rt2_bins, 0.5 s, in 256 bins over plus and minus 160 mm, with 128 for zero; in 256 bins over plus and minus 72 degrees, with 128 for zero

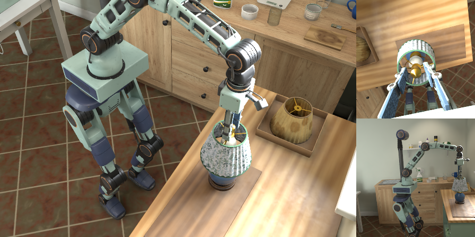R 617 1 304, 1 0 -100, 17 -99 0, 46. Base. Camera 957 -636 1174, -43 49 -76, 75 66 0

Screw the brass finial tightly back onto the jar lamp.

0 128 127 143 128 128 128 150 128 128 128
